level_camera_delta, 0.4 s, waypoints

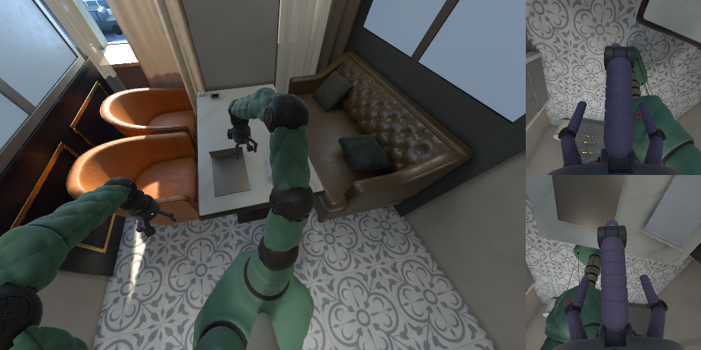R -95 669 600, 0 100 0, 52 0 86, 100. L -411 686 247, 0 100 0, 53 0 85, 102. Camera 973, 0 83 56, 100 0 0

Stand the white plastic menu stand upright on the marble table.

R604546518494470497477 L501501501500500500500
